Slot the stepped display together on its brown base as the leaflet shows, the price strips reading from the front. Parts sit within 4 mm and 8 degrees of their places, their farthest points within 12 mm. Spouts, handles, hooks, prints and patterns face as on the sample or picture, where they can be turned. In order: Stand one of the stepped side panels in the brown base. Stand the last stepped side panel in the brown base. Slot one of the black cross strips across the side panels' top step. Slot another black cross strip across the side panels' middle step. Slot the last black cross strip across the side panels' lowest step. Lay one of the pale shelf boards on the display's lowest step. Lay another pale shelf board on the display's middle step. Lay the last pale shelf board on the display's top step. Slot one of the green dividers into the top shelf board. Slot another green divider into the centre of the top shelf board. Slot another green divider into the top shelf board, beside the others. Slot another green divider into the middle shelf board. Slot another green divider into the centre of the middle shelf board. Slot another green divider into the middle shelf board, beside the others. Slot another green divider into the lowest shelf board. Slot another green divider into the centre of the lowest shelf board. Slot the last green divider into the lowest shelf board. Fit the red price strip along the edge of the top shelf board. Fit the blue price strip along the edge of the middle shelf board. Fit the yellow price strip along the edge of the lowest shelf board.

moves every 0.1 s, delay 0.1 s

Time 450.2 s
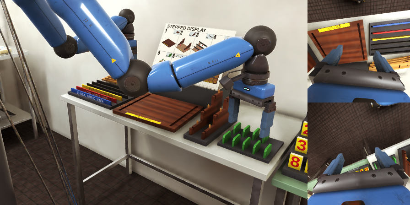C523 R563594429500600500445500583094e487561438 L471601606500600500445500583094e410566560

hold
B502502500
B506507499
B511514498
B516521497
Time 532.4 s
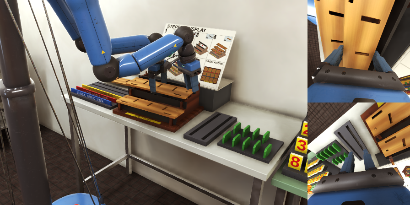C523 R542608544521597512450500587030e458575510 L508626598507599509557488581087e424568594

hold
hold
hold
L501502500
L501505500
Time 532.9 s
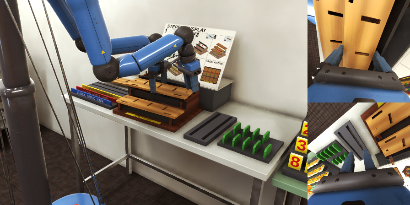C523 R542608544521597512450500587030e458575510 L508626598507599510557488581087e424568594

L501505500
L501505500
L500504500
L499504500
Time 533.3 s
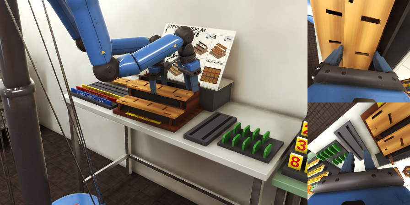C523 R542608544521597512450500587030e458575510 L509629598507599510557488581087e425568594

L499504500
hold
hold
hold
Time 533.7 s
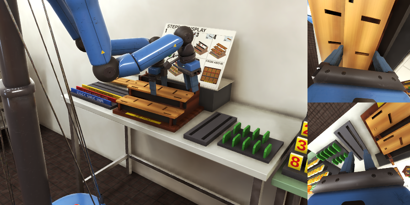C523 R542608544521597512450500587030e458575510 L509630598507599510557488581087e425568594

L500500499500500500510
L500500499500500500504
hold
hold
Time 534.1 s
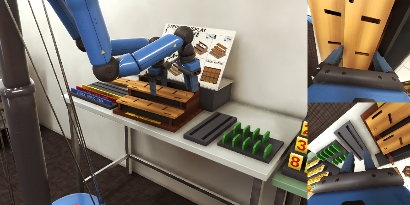C523 R542608544521597512450500587030e458575510 L509630598507599510557488581094e425568594

hold
L500499500
L499497499
L498492499
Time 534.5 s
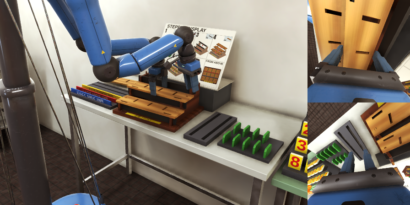C523 R542608544521597512450500587030e458575510 L509629598507599510557488581091e425568594

L496488501500500500460
L490490508499500501460
L483496514497500502473
L478499518497500503500
